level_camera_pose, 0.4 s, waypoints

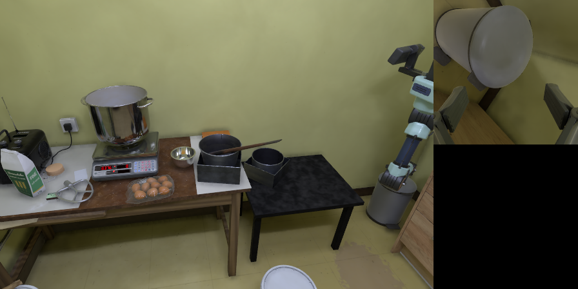R 1266 1124 1448, 41 73 54, 35 -68 65, 96. Base. Camera 1634, 0 52 86, 100 0 0
R817781612541573554535432565096 B500500500

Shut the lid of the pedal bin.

R817779612541573555534432565096
